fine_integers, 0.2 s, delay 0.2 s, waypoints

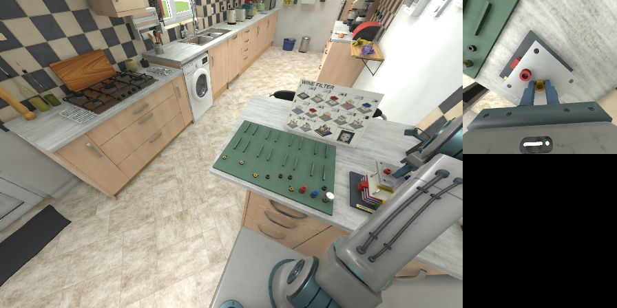R 577 -281 154, 0 0 -100, 70 -72 -1, 21. Base. Camera -6 182 669, 59 27 -76, 42 -91 0
57720,-28052,15435,-29050,-11824,37,2066,0,0,0

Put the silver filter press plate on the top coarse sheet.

57222,-28757,15648,-29165,-11839,-35,679,1,0,-5
